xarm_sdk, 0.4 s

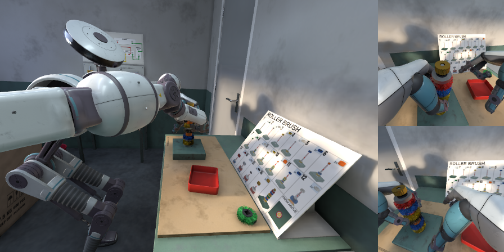R 587 -180 996, 0 57 -82, 100 0 -1, 86, tips 21 -14 152, 22 129 153, 8 55 93. L 589 -63 989, 0 -54 -84, -100 1 0, 47, tips 22 -24 153, 30 -92 154, 6 -93 154. Base. Camera 494 -872 1262, 11 94 -33, 99 -10 5
right.set_servo_cartesian([587.4, -179.5, 995.6, -179.6, -35.0, 89.7])
right.set_gripper_position(611)
right.move_thumb(21.2, -14.0, 151.7)
right.move_index(21.9, 129.0, 152.5)
right.move_middle(8.4, 54.8, 92.9)
left.set_servo_cartesian([588.8, -63.1, 989.4, -179.9, -33.0, -90.6])
left.set_gripper_position(339)
left.move_thumb(21.7, -24.4, 152.6)
left.move_index(30.3, -91.8, 154.2)
left.move_middle(5.8, -92.7, 153.5)
base.move(0.0, 0.0, 0.0)

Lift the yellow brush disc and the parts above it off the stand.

right.set_servo_cartesian([587.6, -179.5, 995.5, -179.6, -35.0, 89.7])
right.set_gripper_position(612)
right.move_thumb(21.3, -14.2, 151.7)
right.move_index(22.2, 128.9, 152.7)
right.move_middle(8.4, 54.8, 92.7)
left.set_servo_cartesian([590.1, -63.2, 1000.1, -179.8, -33.0, -90.7])
left.set_gripper_position(227)
left.move_thumb(27.3, -76.9, 132.7)
left.move_index(29.3, -55.8, 142.2)
left.move_middle(6.6, -72.7, 148.5)
base.move(0.2, 0.0, 0.0)
